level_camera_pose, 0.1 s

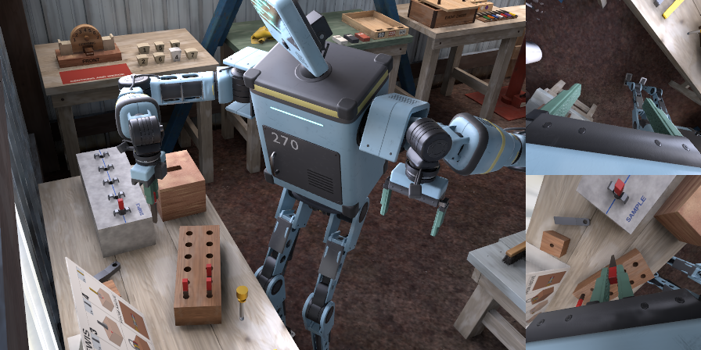R -276 863 1144, 0 100 0, 29 0 96, 14. L 354 734 914, 0 100 0, -81 0 58, 110. Base. Camera 1095, 2 56 83, 100 -3 0
R431716536500600500529500596014 L589683479500600500419500558110 B500500500

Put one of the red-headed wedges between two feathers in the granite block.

R424715547500600500537500593000 L589684479500600500419500558110
